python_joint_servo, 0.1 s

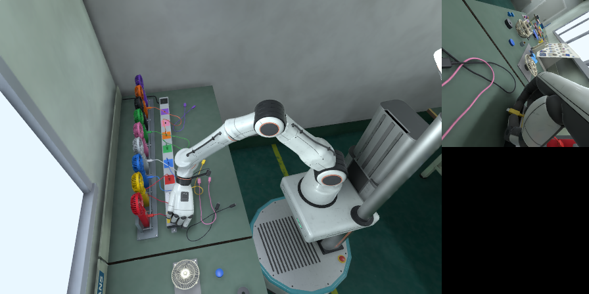R joints 21 42 95 -104 -63 42, 678 -68 7, 37 2 -93, 7 100 4, 0, tips 27 50 154, 26 80 155, 9 62 98, -14 59 88, -31 57 79. Torso joints 479. Base. Camera 615 476 1137, -15 -62 -77, -97 25 -1
arm.servo_j([0.368, 0.729, 1.667, -1.817, -1.102, 0.730])
arm.gripper.move(0.000)
arm.move_thumb(0.027, 0.050, 0.154)
arm.move_index(0.026, 0.080, 0.155)
arm.move_middle(0.009, 0.062, 0.098)
arm.move_ring(-0.014, 0.059, 0.088)
arm.move_little(-0.031, 0.057, 0.079)
torso.move(0.479)
base.move(0.000, 0.000, 0.000)

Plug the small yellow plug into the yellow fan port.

arm.servo_j([0.369, 0.735, 1.655, -1.821, -1.117, 0.739])
arm.move_thumb(0.027, 0.068, 0.146)
arm.move_index(0.029, 0.064, 0.147)
arm.move_middle(0.009, 0.062, 0.095)
arm.move_ring(-0.014, 0.059, 0.084)
arm.move_little(-0.030, 0.057, 0.076)
